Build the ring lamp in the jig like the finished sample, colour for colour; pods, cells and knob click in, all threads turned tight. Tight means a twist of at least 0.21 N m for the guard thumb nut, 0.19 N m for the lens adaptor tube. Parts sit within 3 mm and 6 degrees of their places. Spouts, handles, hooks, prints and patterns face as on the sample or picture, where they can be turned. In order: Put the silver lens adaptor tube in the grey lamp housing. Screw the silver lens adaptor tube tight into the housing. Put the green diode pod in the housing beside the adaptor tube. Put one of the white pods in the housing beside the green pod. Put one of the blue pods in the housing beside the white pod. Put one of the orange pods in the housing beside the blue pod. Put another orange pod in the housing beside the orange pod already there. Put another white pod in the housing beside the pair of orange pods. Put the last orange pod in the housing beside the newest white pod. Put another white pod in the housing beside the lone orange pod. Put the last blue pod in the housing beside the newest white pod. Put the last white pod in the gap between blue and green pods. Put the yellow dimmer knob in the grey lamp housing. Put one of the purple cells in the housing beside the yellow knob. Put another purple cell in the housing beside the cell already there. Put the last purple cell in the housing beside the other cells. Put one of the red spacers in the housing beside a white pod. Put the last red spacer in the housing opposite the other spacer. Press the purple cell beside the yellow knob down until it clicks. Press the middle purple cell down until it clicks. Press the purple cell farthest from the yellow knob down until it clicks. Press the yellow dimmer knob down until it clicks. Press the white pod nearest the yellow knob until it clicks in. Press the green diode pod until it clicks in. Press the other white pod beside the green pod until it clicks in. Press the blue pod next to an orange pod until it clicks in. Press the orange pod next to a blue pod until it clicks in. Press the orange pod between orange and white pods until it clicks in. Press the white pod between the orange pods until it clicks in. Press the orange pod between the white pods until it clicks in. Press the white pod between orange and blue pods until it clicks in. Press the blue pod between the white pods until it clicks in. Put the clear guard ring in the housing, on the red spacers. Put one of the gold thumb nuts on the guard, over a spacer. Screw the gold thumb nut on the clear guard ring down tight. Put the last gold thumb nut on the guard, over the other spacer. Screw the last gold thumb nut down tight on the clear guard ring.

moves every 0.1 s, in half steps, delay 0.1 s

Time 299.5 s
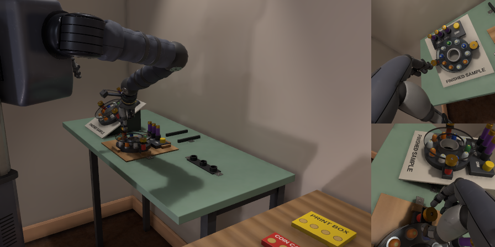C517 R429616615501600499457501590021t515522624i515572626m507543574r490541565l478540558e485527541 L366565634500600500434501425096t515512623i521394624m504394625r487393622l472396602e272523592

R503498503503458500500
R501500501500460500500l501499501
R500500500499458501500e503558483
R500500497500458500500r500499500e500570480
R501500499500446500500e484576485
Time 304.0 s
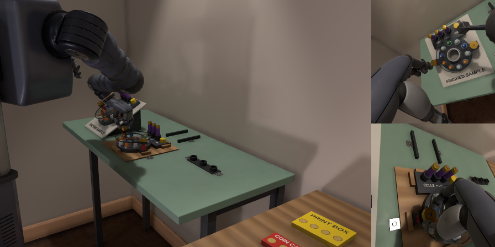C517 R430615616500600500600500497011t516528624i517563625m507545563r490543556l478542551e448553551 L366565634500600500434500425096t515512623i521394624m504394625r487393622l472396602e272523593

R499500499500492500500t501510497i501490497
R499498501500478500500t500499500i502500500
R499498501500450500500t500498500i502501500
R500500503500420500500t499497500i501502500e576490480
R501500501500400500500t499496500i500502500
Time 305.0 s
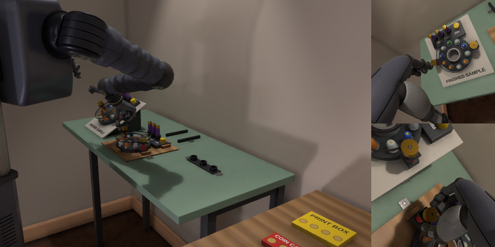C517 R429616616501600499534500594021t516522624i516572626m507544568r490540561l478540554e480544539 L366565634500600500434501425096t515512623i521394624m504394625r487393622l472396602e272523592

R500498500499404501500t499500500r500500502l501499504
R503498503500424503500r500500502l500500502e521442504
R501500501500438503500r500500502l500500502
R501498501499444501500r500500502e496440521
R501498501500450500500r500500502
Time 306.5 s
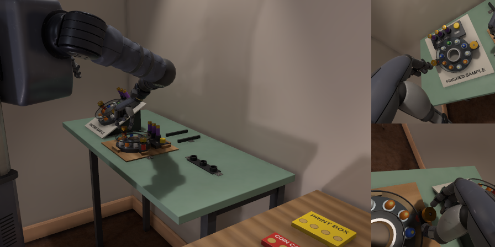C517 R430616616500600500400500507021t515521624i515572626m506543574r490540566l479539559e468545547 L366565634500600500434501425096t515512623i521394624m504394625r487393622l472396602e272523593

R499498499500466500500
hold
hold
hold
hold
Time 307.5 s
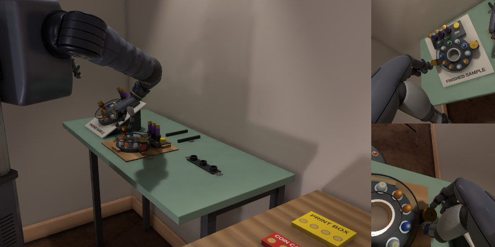C517 R430615616500600500401500487015t515525624i515567625m506543574r490540566l479539559e465545548 L366565634500600500434501425096t515512623i521394624m504394625r487393622l472396602e272523592

R501500499500532500500t500504500i499500500
R501502499500560500500t500503499i500495499e566504459
R501500499500586500500t501511497i502486496m500500498r500500498l500500498
R501500499500586500500t503519494i504478492m500500497r500500497
R501500499501574501500t503520494i504477492m500500497l501500497
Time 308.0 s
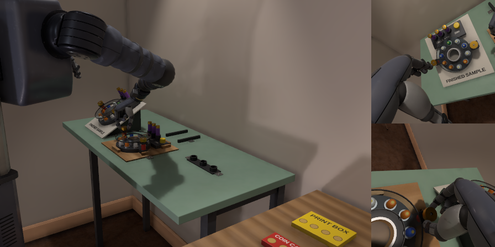C517 R430615616501600500407501537011t514529624i515566625m506543573r490540565l479539559e481545538 L366565634500600500434500425096t515512623i521394624m504394625r487393622l472396602e272523592

R500498500501568501500t503520494i503477492m500500497r500500497e538472481
R501498499500564500500m500500497r500500497l501501498e528474488
R501500499500560500500t504520493m500500497l500500498
R501500499500560500500m500500497r500500497l500500498
R501500499500562500500
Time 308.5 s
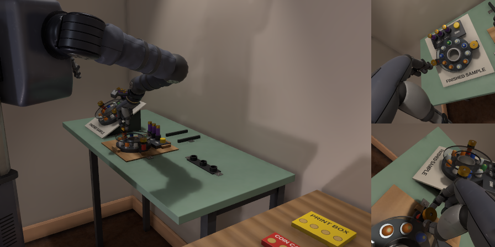C517 R430616616501600500444501583010t515529624i515565625m506544568r491540561l479540555e487541534 L366565634500600500434500425096t515512623i521394624m504394625r487393622l472396602e272524593

R499500499500572500500t502519494i504478492m500500497r499500497l500501498
R500500500500582500500
R500500500501590499500
R500500500501600499500t502517495i503479493m500501498r500501499l500501498
R500500500500606500500i503480493e429548526
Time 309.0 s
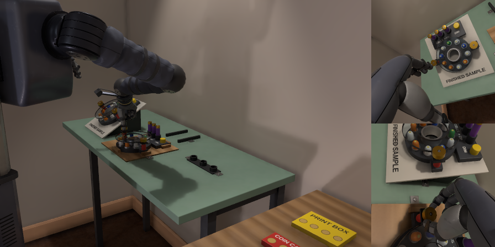C517 R430616615500600500513500599010t515529624i516565625m506544565r490540558l479541553e480553534 L366565634500600500434500425096t515512623i521394624m504394625r487393622l472396602e272524593

R500500500500610500500
R500500500499610499500i503481494m500501499r500501499e407530540
R499500499499608499500i502482494e403512547
R499500499499608499500e408480556
R499500499499608499500t503517495i502483494r500502499e410460560
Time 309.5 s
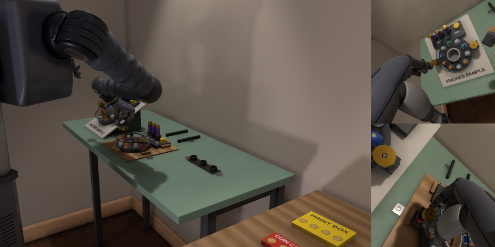C517 R430616616499600501590500544011t515529624i516564625m506545562r490542556l478541551e458558545 L366565634500600500434501425096t515512623i521394624m504394625r487393622l472396602e272523593

R499500499499584499500t502516495e428464547
R499498499499542499500t502515496i502484495
hold
Rt503516495i503483494
hold
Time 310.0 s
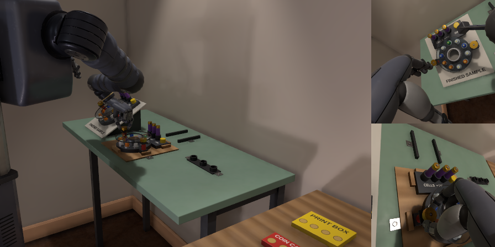C517 R430616616500600500600500497011t515529624i515564625m506545562r490543556l478541551e448553551 L366565634500600500434500425096t515512623i521394624m504394625r487393622l472396602e272524593

R500500500500492500500t501508498i501491498
R499500501500478500500t499500500i499500500
R500498503500452500500t499498500i499502500
R501500501500420500500t499497500i500502500e578486481
R503500500500398500500t499496500i500503500
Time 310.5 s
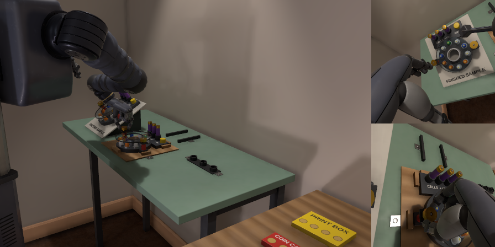C517 R429615616500600500597500523014t515527624i515567626m506545562r490543556l478541551e458552548 L366565634500600500434501425096t515512623i521394624m504394625r487393622l472396602e272523592

R501500499499392501500t500494500i500505500m500500502r500499502l500499501
R500500497499392501500t500495500m500498507r500496504l501497503e590468465
R500500500500392500500t500498500m500498507r500499505l500498505
R500500500500392500500m500499508r500499503e573454468
R500500500500392503500r499501505l500500502
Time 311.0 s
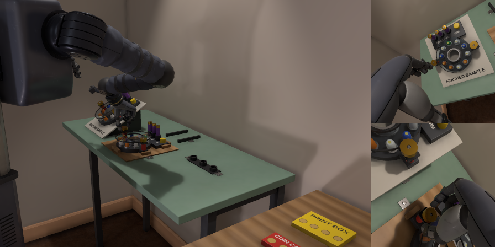C517 R430616616501600500534500594021t515521624i515572626m506543569r490541560l478539555e480543539 L366565634500600500434501425096t515512623i521394624m504394625r487393622l472396602e272523592

R501498499500404503500m500500503l500501503
R501498501500424503500m500500502e523448500
R500498503500440503500r500500502l501500502e504436518
R500498503500444500500l501500501
R501498501500450500500
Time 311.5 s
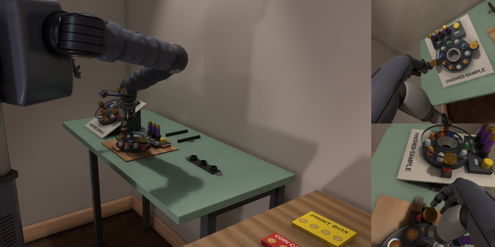C517 R429616616500600499461501592021t515522624i515572626m506543573r490541565l478540558e485528541 L366565634500600500434500425096t515512623i521394624m504394625r487393622l472396602e272524593

R503498503501456501500r500499501l500500501
R503500503500460500500e501524493
R500500500500460500500e506558480
R500500497500460500500e503566477
R501500499500454500500e491566483
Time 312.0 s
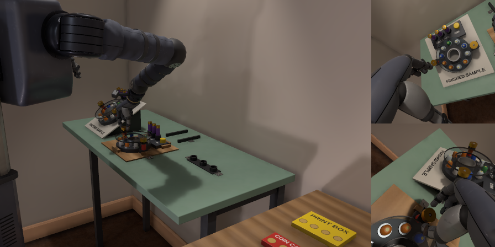C517 R430615616501600500428500570021t515522624i515572626m506543574r490540566l478539559e485534539 L366565634500600500434501425096t515512623i521394624m504394625r487393622l472396602e272523592

R500500500500438500500e470572496
R499500499500422500500e449560515
R499502499500414500500
R500502500500408500500
R500500500500420500500
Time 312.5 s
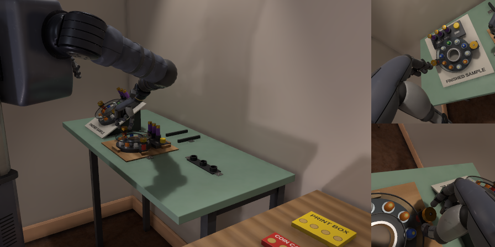C517 R430616616500600500401500512021t515522624i515572626m506543574r490540566l478539559e470546545 L366565634500600500434500425096t515512623i521394624m504394625r487393622l472396602e272523593

R499498499500456500500
hold
hold
hold
hold
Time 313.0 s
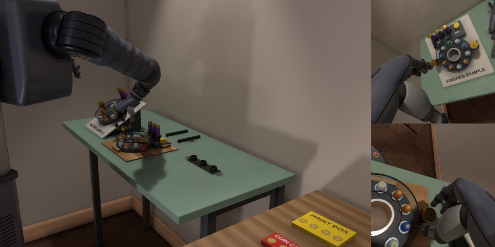C517 R430616616500600500401500484021t515522624i515572626m506543574r490540566l478539559e463545550 L366565634500600500434501425096t515512623i521394624m504394625r487393622l472396602e272523593

Rt500502500i500496500
R500498497500504500500t500504500i500494500
R501498496500506500500t500504500i500494499
R503500497500510500500t500504500i500494499
R500500500500518500500t500503500i500496500
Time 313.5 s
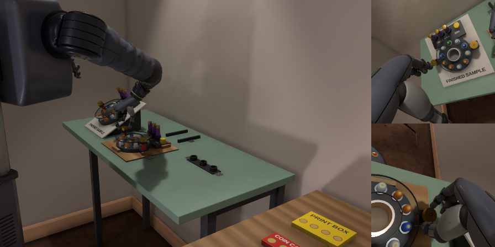C517 R430615615500600500401500487015t515525624i515567625m506543574r490540566l478539559e465545548 L366565634500600500434501425096t515512623i521394624m504394625r487393622l472396602e272523592

R500500500500532500500t500503500i500501500
R501502501501560499500t500499500i500499500e566502459
R503502500500586500500t501508498i502491497m500500499r500500499l501500499
R501500499501586501500t502516495i503482494m500500497r500500497l501500497
R501498499501574501500t502522493i503477492e552480467
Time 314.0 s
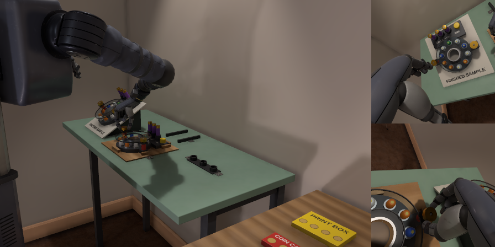C517 R430616616501600500407501537012t515528624i516566625m506543573r490540566l479539559e480546538 L366565634500600500434501425096t515512623i521394624m504394625r487393622l472396602e272523592

R501498499500566500500t503519494m500500497r500500497
R503498500500564500500m500500497r500500497l501500498e527476487
R503498500500562500500m500500497l501501498
R501498499501560499500t504519494m500500497r500500497l500500498
R501498499501562499500m500500497r500501497l500500498
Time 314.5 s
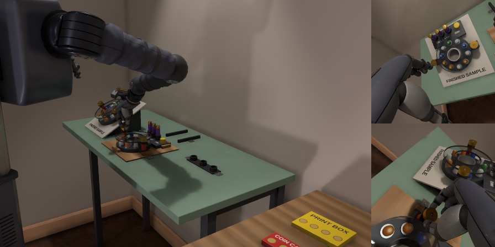C517 R430616615500600499444501583010t514529624i515565625m507543568r490540561l479540555e487541534 L366565634500600500434500425096t515512623i521394624m504394625r487393622l472396602e272523592

R501500499500572500500
R503498500500582500500m500500497r500501497l500501498
R503498500501590499500
R503498500501600499500
R503498500501608499500m500501499r500501499l500501499e431548527
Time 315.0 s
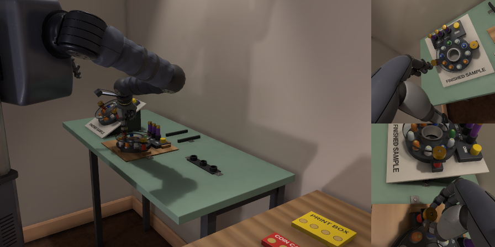C517 R430616616500600500513500599010t515529624i515565625m507544564r490541557l478541552e480553533 L366565634500600500434500425096t515512623i521394624m504394625r487393622l472396602e272523592

R500498500499608499500
R500498500499608499500
R501500499499608499500m500501499r500501499e406512545
R500500497499608499500e413476557
R500498497500606497500e416458560
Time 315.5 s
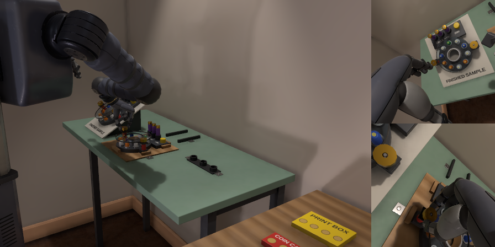C517 R430616616499600500590501543011t515529624i515564625m507545563r490542556l478542551e457558545 L366565634500600500434500425096t515512623i521394624m504394625r487393622l472396602e272524593

R500498497500582497500e432464543
R500498497500542500500
R501498499500512500500
hold
hold
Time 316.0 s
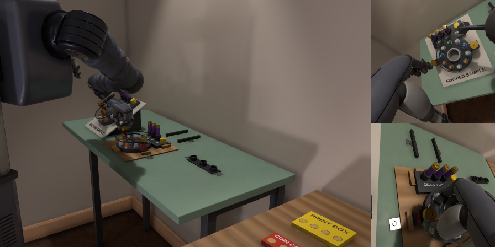C517 R430616616500600500600500496011t515529624i515564625m507545562r490543556l478542551e448553551 L366565634500600500434500425096t515512623i521394624m504394625r487393622l472396602e272523593

R500498500500484500500t501510497i502490497
R500498500500464500500t499500500i500501500
R500498500500432500500t500499500i500501500e566492484
R501498501500406500500t500497500i500502500
R501500499500394500500t500497500i500502500e599474471
